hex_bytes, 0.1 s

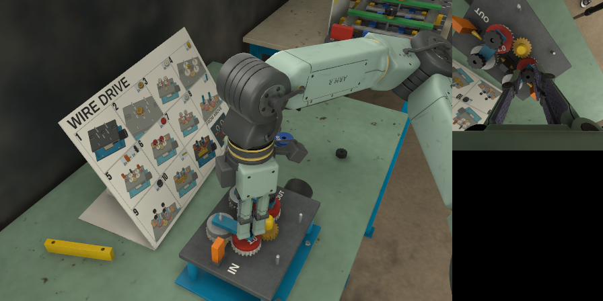R 32 499 416, 0 100 0, 30 0 -95, 23. Base. Camera 1467, 0 65 76, 100 0 0

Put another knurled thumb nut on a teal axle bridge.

8017FC80D800800800FFF800800800
